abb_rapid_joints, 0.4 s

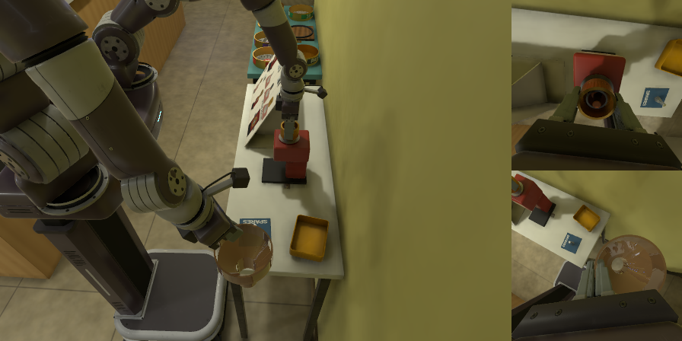R joints 26 -5 43 120 69 25 53, 359 -238 351, 36 27 -90, 58 -81 -1, 6. L joints 7 50 19 85 0 26 166, 491 239 204, 0 0 -100, -12 -99 0, 58. Torso joints 853. Base. Camera 428 -558 862, -4 68 -73, 100 4 -3
T_ROB_R: MoveAbsJ [26.5,-5.5,43.0,120.4,69.2,25.1,53.5], vmax, fine, tool0;
T_ROB_R: g_MoveTo 6.2;
T_ROB_L: MoveAbsJ [6.7,49.6,19.0,85.1,0.1,26.5,166.2], vmax, fine, tool0;
T_ROB_L: g_MoveTo 58.1;
Set_torso [853.0];
Set_base [0.0,0.0,0.0];

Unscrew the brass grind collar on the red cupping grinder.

T_ROB_R: MoveAbsJ [26.5,-5.6,43.0,120.4,69.2,25.1,53.4], vmax, fine, tool0;
T_ROB_R: g_MoveTo 0.0;
T_ROB_L: MoveAbsJ [6.6,49.6,18.9,85.0,0.0,26.6,166.3], vmax, fine, tool0;
T_ROB_L: g_MoveTo 73.1;
Set_base [-0.1,0.0,0.0];
